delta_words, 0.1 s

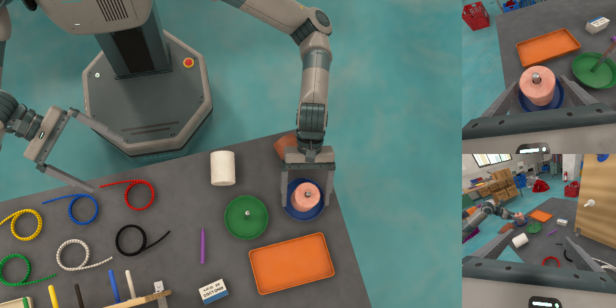R -297 1081 254, 82 43 -37, -53 32 -79, 128. L 216 1307 200, 2 70 -71, -100 0 -2, 108. Camera 1356, 1 97 25, 100 -1 0

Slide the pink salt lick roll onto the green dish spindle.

R right 0 tipaway 0 L right 0 close 40
